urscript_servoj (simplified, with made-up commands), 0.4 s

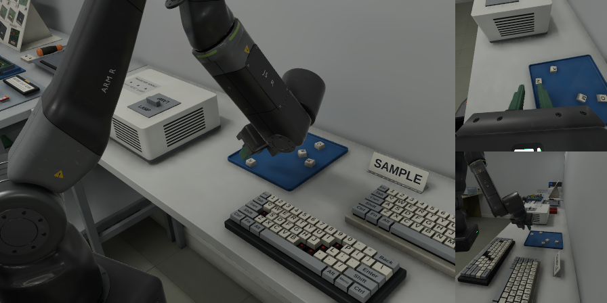R joints 40 45 104 -130 -56 -144, 497 -125 65, 28 59 -75, 91 -41 1, 26. Torso joints 443. Camera -225 -534 573, 72 47 -52, 49 -87 -10
servoj([0.6920, 0.7830, 1.8230, -2.2624, -0.9701, -2.5207])
rq_move(194)
set_torso([0.443])

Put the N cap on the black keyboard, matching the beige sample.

servoj([0.6045, 0.8562, 1.7937, -2.1476, -0.9164, -2.5177])
